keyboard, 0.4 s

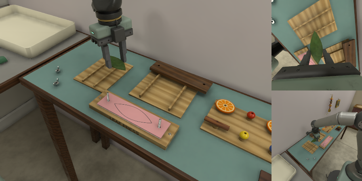R -49 357 536, 10 99 -6, 81 -5 59, 42. Camera 455, 2 66 75, 100 -3 0

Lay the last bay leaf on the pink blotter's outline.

> d36 f1 s89 i1 q14 j5 x1
